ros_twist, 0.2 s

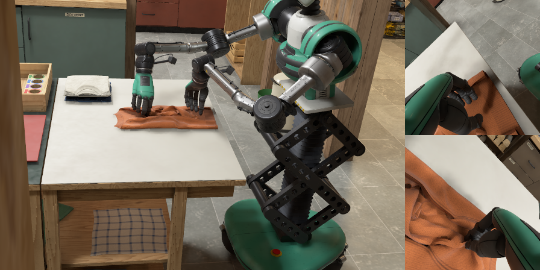R 615 -32 32, 4 -18 -98, 5 98 -18, 0, tips 14 42 125, 22 52 126, 4 52 126, -13 47 122, -27 49 110. L 410 -41 27, 1 18 -98, 6 98 18, 27, tips 15 -26 124, 21 -67 125, 4 -68 125, -12 -68 121, -28 -70 109. Base. Camera 867 1721 855, -23 -86 -46, -97 22 9

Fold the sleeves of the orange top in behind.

right_twist: {linear: {x: 0.001, y: 0.007, z: 0.006}, angular: {x: 0.00, y: 0.00, z: 0.00}}
right_gripper: {position: 0.000}
right_thumb: {thumb_x: -0.015, thumb_y: -0.196, thumb_z: 0.075}
right_index: {index_x: 0.010, index_y: 0.154, index_z: 0.050}
right_middle: {middle_x: -0.006, middle_y: 0.105, middle_z: 0.025}
right_ring: {ring_x: -0.005, ring_y: 0.088, ring_z: 0.006}
right_little: {little_x: -0.010, little_y: 0.090, little_z: 0.005}
left_twist: {linear: {x: 0.004, y: -0.018, z: 0.029}, angular: {x: 0.22, y: 0.00, z: 0.00}}
left_gripper: {position: 0.020}
left_thumb: {thumb_x: 0.000, thumb_y: -0.007, thumb_z: 0.000}
left_index: {index_x: 0.000, index_y: 0.002, index_z: 0.000}
left_middle: {middle_x: 0.000, middle_y: -0.008, middle_z: 0.005}
left_ring: {ring_x: 0.000, ring_y: 0.013, ring_z: 0.000}
left_little: {little_x: 0.000, little_y: 0.013, little_z: 0.000}
cmd_vel: {linear: {x: 0.000, y: 0.000}, angular: {z: 0.00}}
